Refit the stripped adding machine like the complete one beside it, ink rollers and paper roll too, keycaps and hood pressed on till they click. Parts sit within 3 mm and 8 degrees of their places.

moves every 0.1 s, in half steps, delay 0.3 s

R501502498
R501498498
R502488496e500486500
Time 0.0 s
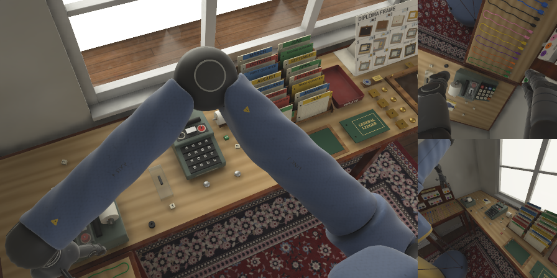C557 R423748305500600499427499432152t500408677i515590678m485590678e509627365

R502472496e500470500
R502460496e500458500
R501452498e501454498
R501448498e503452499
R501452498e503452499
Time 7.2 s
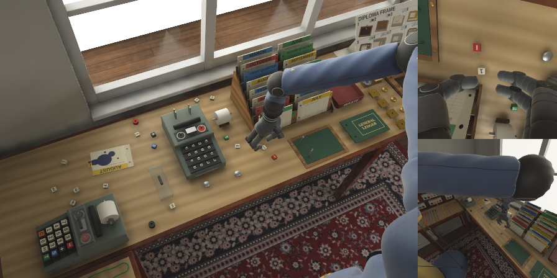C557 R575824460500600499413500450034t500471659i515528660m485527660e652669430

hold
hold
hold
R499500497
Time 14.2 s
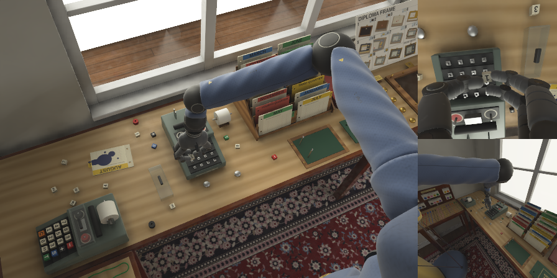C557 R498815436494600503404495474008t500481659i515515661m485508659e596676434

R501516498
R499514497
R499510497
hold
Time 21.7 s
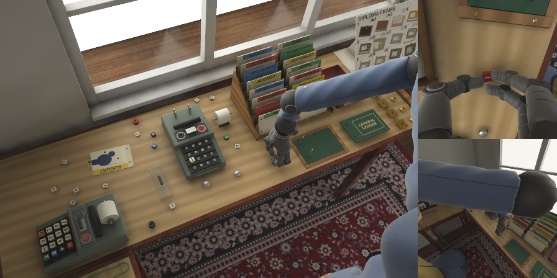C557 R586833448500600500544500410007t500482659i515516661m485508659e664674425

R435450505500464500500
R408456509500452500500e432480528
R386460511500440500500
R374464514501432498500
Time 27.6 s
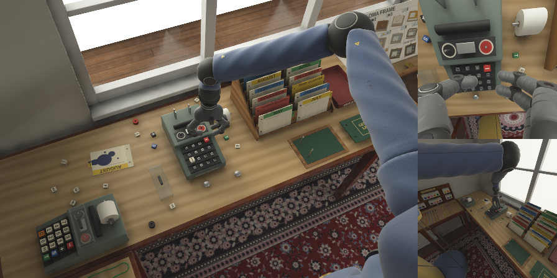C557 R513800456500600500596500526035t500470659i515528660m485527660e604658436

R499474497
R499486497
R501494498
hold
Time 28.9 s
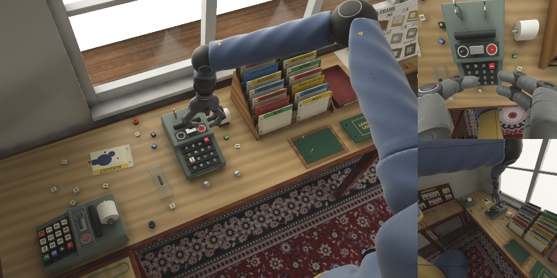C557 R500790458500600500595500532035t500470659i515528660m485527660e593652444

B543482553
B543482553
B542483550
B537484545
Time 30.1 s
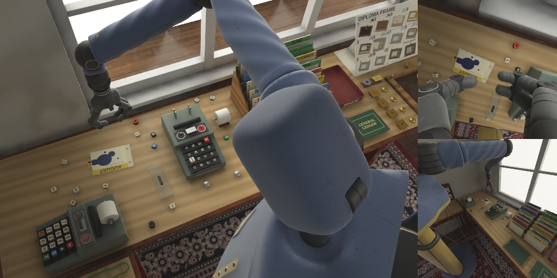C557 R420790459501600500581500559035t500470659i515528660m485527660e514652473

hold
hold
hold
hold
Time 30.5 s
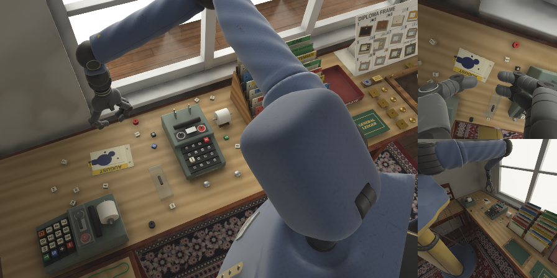C557 R420791459500600500581500559035t500470659i515528660m485527660e513652473

E490502
E465507
R500502497 E433514
E408520
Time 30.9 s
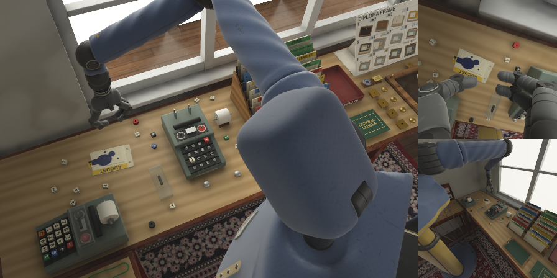C557 R420790459500600500581500559035t500470659i515528660m485527660e514652473

E402521
E418518
hold
hold
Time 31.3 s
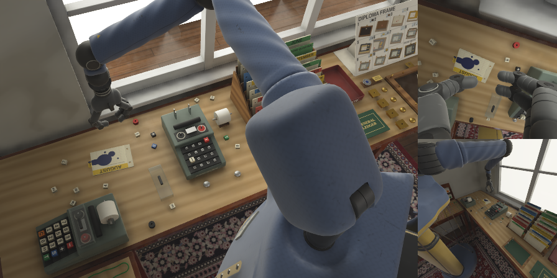C557 R420791459500600500581500559035t500470659i515528660m485527660e513652473

hold
hold
hold
hold
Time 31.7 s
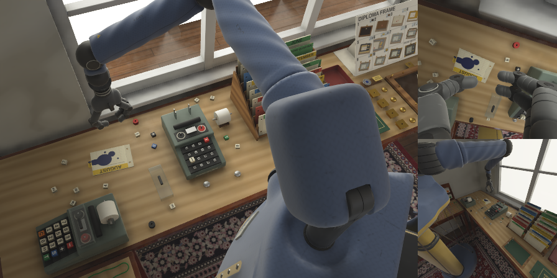C557 R420790459500600500581500559035t500470659i515528660m485527660e513652473

hold
R498506493
R493512485
R481524468500502500500
R468534451500504500500
R457548430500504500500
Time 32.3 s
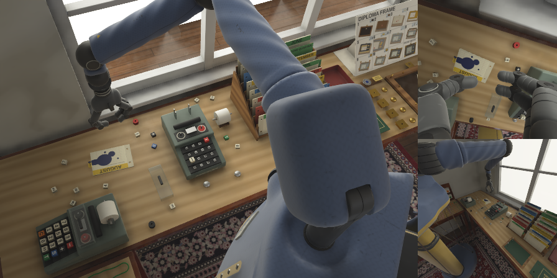C557 R419791458500600500581500559035t500470659i515528660m485527660e512653472

R447556414502506501500
R439562402502506501500
R434562397501506503500e413550444
R434564397499508502500e415550439
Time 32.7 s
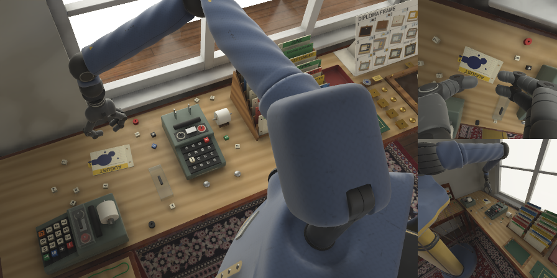C557 R410801445501600500583500556035t500470659i515528660m485527660e500660466

R436564397499508502500e415550433
R437560400501506503500e422554431
R443558408501506503500e431554431
R454552425
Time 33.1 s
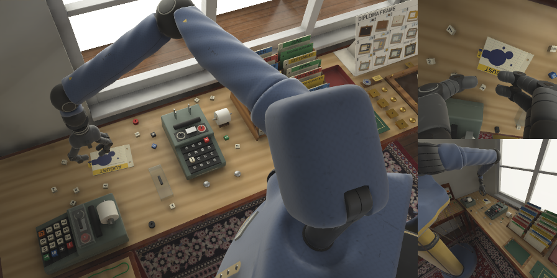C557 R396815423501600499586500552035t500470659i515528660m485527660e482671453

R463540443501504503500
R479528463
R488516479
R497508490
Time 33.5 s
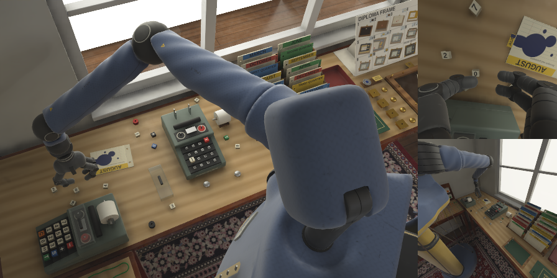C557 R385826407500600500587500549035t500470659i515528660m485527660e469681440

hold
R501500498500500500500
hold
hold
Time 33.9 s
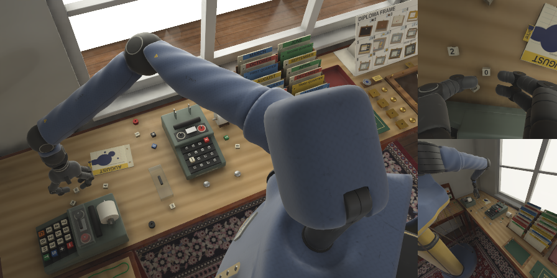C557 R384828405500600500588500548035t500470659i515528660m485527660e468683438

hold
hold
R503518497t500507500i500495500m500495500
R503536497
R504540495i500495500
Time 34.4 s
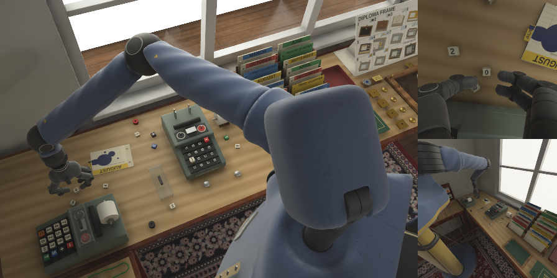C557 R383828405500600500588500548035t500470659i515528660m485527660e468683437

R501530496t500503500i500495500m500495500
R501518498i500495500
R501506498t500502500i500495500m500495501
Rt500503500i500495500m500495501
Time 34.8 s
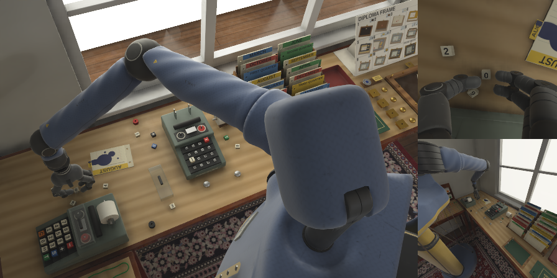C557 R384836404500600500588500548021t500477659i515521660m485521660e467687435

Rt500504500i500495500m500495500
Rt500504500i500495500m500494500
Rt500504500i500495500m500494500
Rt500499500i500499500m500495500
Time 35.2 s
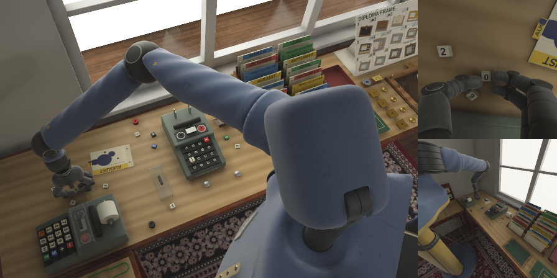C557 R384836404500600500588500548013t500480659i515516660m485516661e467688435

Rt500499499i500500499m500494499
Rt500502498i500497498m500499499
Rt500505497i500496498m500499498
Rt500505498
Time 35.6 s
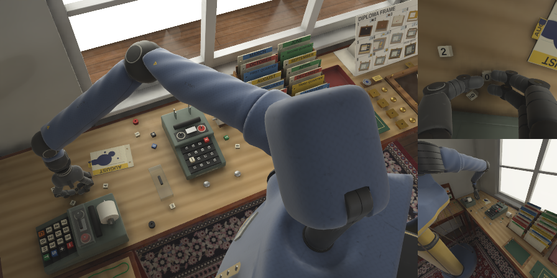C557 R384836404500600500588500548009t500481659i515515661m485509660e467688435

Ri500495498
hold
hold
R501486498
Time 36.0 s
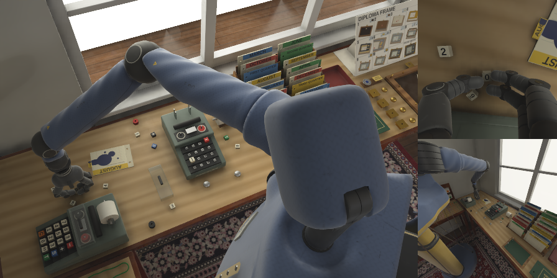C557 R384836404500600500588500548008t500482659i515515661m485508658e467688435

R503466499
R511444500
R523436502500502500500
R544438507
R568446513500504500500
R593458518498504499500
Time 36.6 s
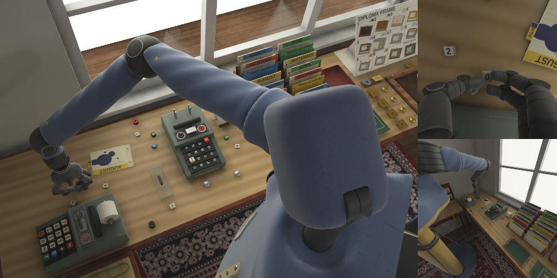C557 R386826405499600500588500548007t500482659i515515661m485508658e470681440

R611466522499504497500e576466569
R625476524499506497500
R629480524501506498500
R636488524501506498500
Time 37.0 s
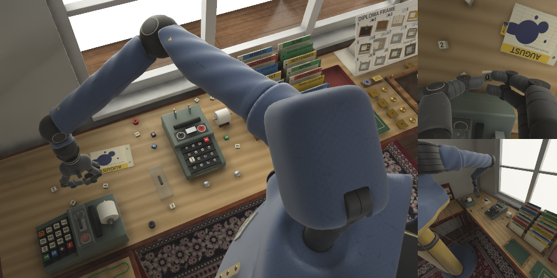C557 R401817408499600500589501546007t500482659i515515661m485508658e484674454

R636490524499506497500
R635494526499506497500e606488554
R633496525499506497500e609482551
R631498524499506497500
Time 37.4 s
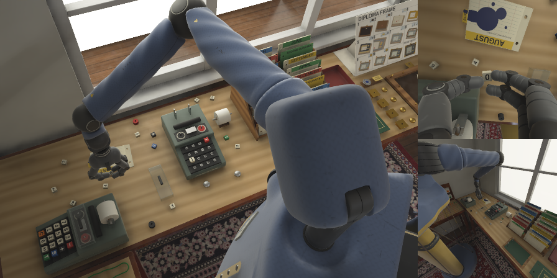C557 R432813414499600500591501541007t500482659i515515661m485508658e506670468

R631498524500506500500
R633500525500506500500
R636502524501506498500e629494530
R633504525499506497500e631488524
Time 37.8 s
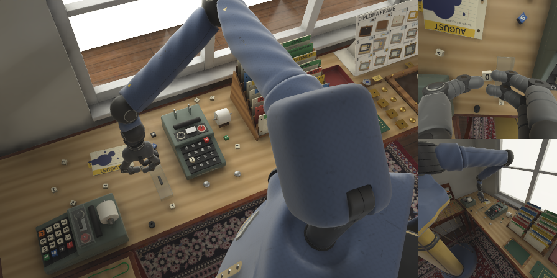C557 R457812419500600500593500538007t500482659i515515661m485508658e530668478

R627506523e636498516
R618508520501504498500e645516510
R608508518501506498500
R581510516
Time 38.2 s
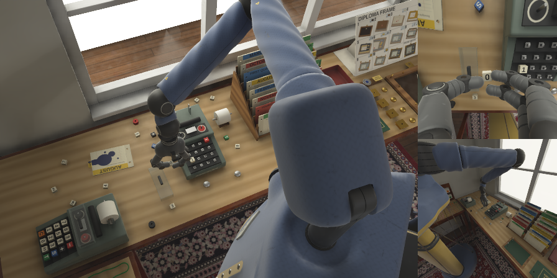C557 R485812425499600500594501533007t500482659i515515661m485508658e558668483

R554512510500502500500
R530512504
R516510501
hold
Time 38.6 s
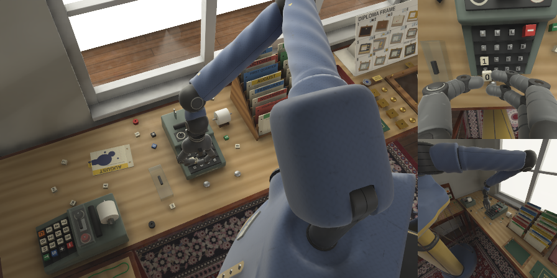C557 R505814429500600500595500531007t500482659i515515661m485508658e579670483

hold
hold
R501500496
hold
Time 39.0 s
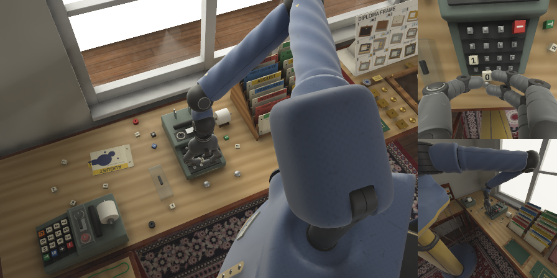C557 R509816430500600500595500531007t500482659i515515661m485508658e581670483

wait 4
R499500497
Ri500494496
hold
R501502498
hold
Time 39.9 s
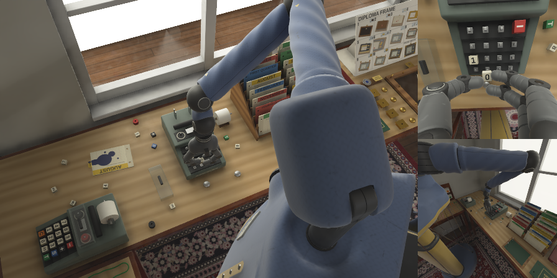C557 R508816430500600500595500531007t500482659i515515661m485508658e581670483

hold
hold
hold
hold
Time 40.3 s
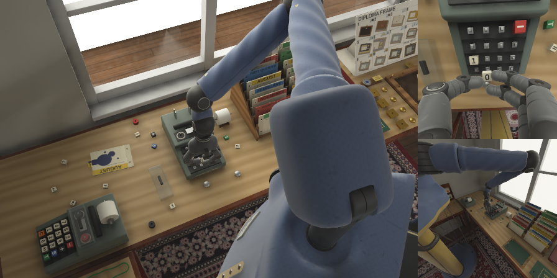C557 R508816430500600500595500531007t500482659i515515660m485508658e581670483

R501504498
R501508498
R503514499
R503520499
R503522499
R501522498
R501518498
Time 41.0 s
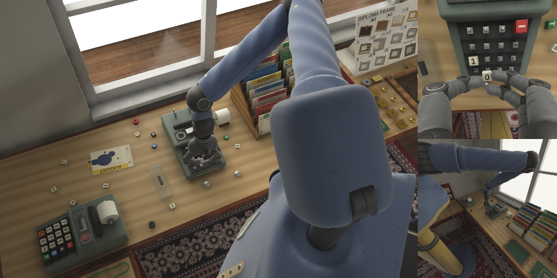C557 R508818430500600500595500531007t500482659i515515660m485508658e580672483

R501514498
R501510496
R501506496
hold
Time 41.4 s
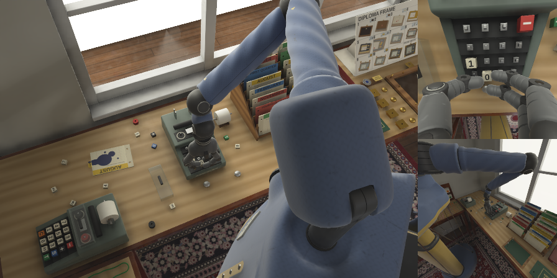C557 R508822430500600500595500531007t500482659i515515660m485508658e578673483

R501502498
hold
hold
hold
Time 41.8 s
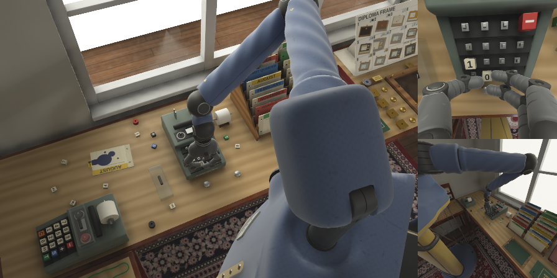C557 R508823430500600500595500531007t500482659i515515660m485508658e578674483

Rt500502499i500497499
Rt500499500i500499500
Rt500498500i500502500m500502500
Rt500497500i500503500m500503500
Rt500494500i500508500m500511501
Rt500489500i500512500m500517501
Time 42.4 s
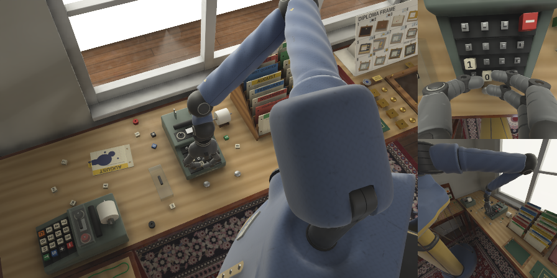C557 R508823430500600500595500531008t500481659i515515660m485508658e578674483

Rt500492500i500509500m500515501
hold
hold
hold
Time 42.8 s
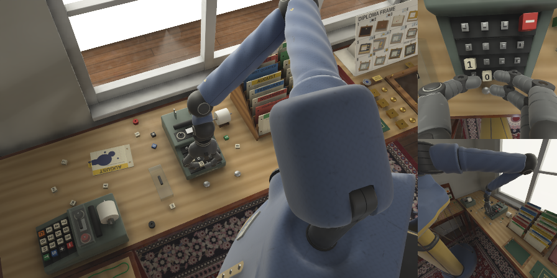C557 R508823430500600500595500531028t500473659i515525660m485521659e578674483

hold
hold
R501494496m500501500
R501486496
R495474496
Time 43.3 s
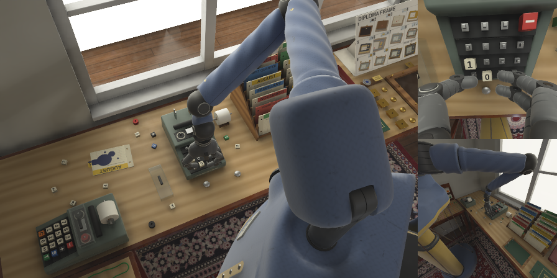C557 R508823430500600500595500531035t500470659i515528661m485527660e578674483

R487462494e504480501
R470458489e482478502
R445460483
R418466474500498500500
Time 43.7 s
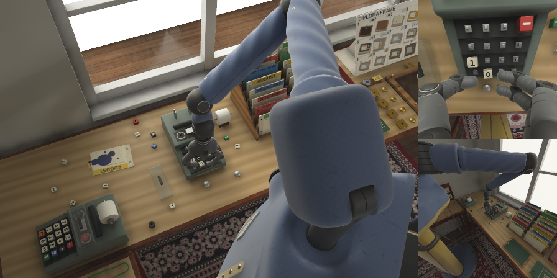C557 R507818430500600500595500531035t500470659i515528661m485528660e579672483

R397470466501496498500
R384474462501496498500e379492496
R374476460500496500500e371490487
R375480459500496500500e375490482
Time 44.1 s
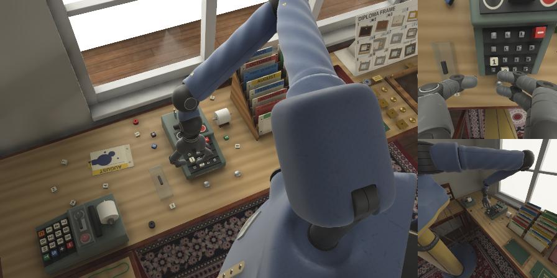C557 R488810424500600500595500532035t500470659i515528661m485528660e563670483

R374484460502496501500
R372488460502496501500
R373492458500494500500
R373496458
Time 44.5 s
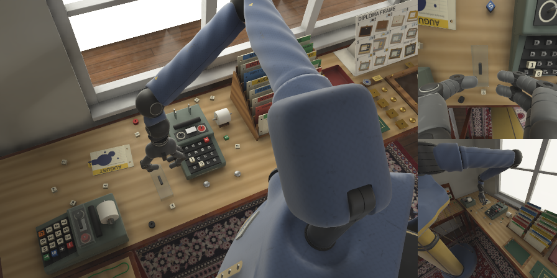C557 R461806416500600500594500535035t500470659i515528661m485528660e534669479

R373500458501496503500e391500454
R370504459501496503500e391500447
R372510460501496503500e397506443
R373520458499496502500
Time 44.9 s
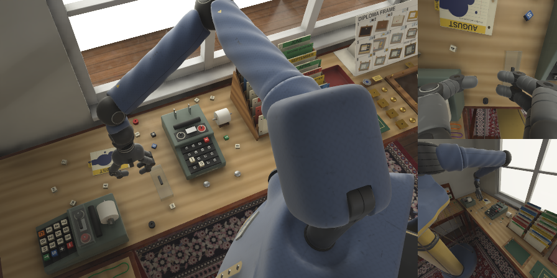C557 R437805409501600500593499538035t500470659i515528661m485528660e509670470

R373532458499496502500
R376548461501496503500
R382560463501496503500
R397572466501496503500
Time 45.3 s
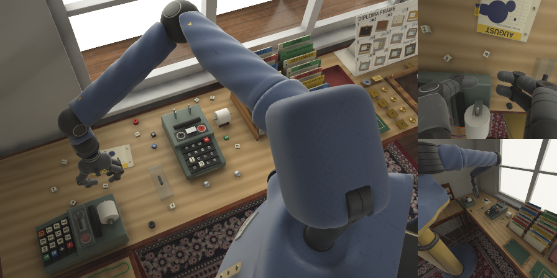C557 R409809400501600499591499541035t500470659i515528661m485528660e486674456

R419576472501496503500
R445568481
R468550489
R489532496
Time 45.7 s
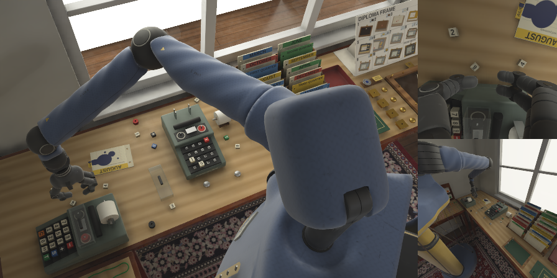C557 R387823394502600499590499543035t500470659i515528661m485528660e468684438

R498514499
hold
hold
hold
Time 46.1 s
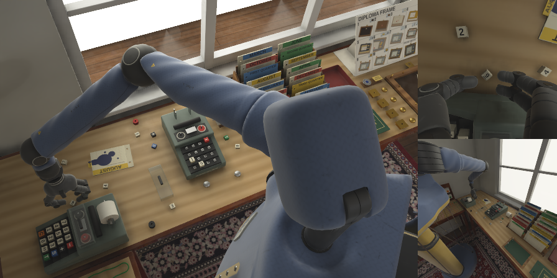C557 R382830392500600500590500543035t500470659i515528661m485528660e465689433

hold
hold
hold
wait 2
R503500499
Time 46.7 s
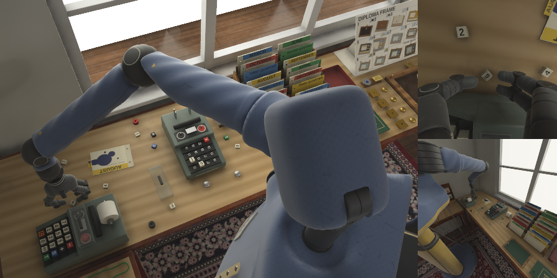C557 R382830392500600500590500543035t500470659i515528661m485528660e465689433

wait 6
R501506496
R500512494
R500520494
R500524494
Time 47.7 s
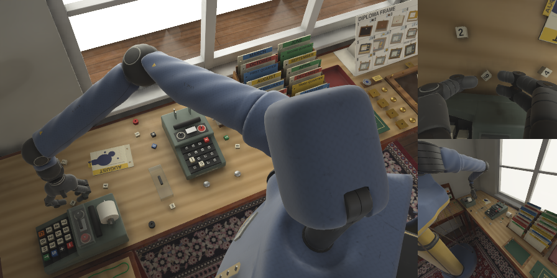C557 R382831392500600500590500543035t500470659i515528661m485528660e465689433

R501526496
R501522498
R501516498e494502492
R501510496
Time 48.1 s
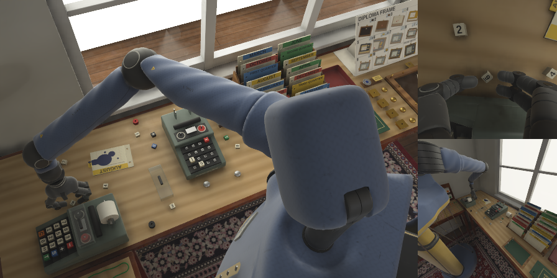C557 R382835391500600500590500544035t500470659i515528661m485528660e465692431

hold
hold
hold
Rt500506499i500494499m500495500
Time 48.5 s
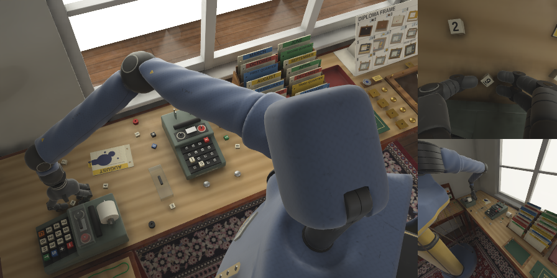C557 R382838391500600500590500543035t500470659i515528661m485528660e464693430

hold
hold
Rt500503500i500495500m500495500
Ri500495500
Rt500502500i500495500m500495500
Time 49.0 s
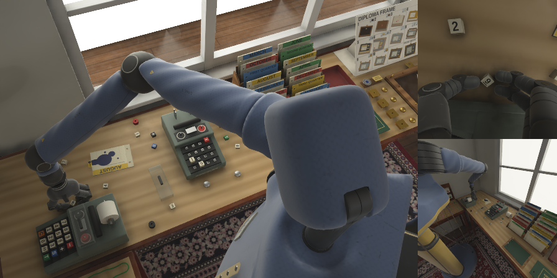C557 R382838391500600500590500543025t500476658i515523660m485524660e464693430

Rt500503500i500495500m500495500
Rt500504500i500495500m500495500
Rt500504500i500495500m500495500
Rt500499500i500501500m500495500
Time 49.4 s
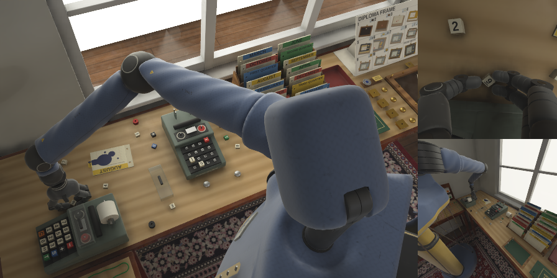C557 R382838391500600500590500543017t500478659i515517660m485518660e464693430

Rm500495500
Rt500501499i500499499m500501500
Rt500504499i500497499m500500499
hold
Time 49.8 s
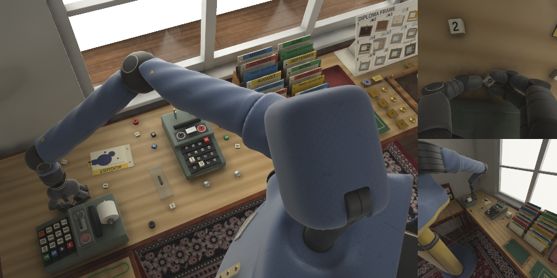C557 R382838391500600500590500543014t500478659i515517660m485513660e464693430

Rt500503499i500497499
hold
Rm500499500
Ri500496499
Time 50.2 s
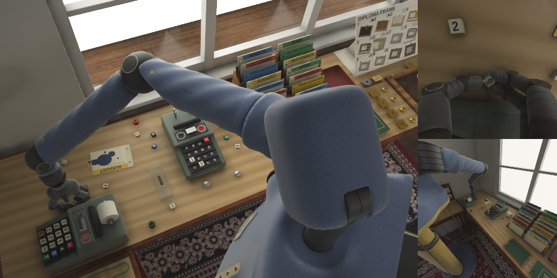C557 R382838391500600500590500543012t500480659i515516660m485514660e464693430

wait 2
R503490499
R503476499
R500458500
R501448503
